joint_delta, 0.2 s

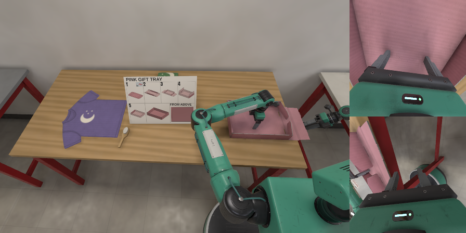R joints 73 64 -86 88 128 -65 10, 595 -320 768, 0 71 -71, 0 -71 -71, 53. L joints 86 19 -87 89 86 -91 -20, 600 19 815, 0 0 -100, -100 0 0, 96. Torso joints 484. Base. Camera -63 437 1777, 58 6 -81, 5 -100 -4

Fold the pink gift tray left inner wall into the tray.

R512496506514493499527500 L490499493498493510499500 T499 B500500500
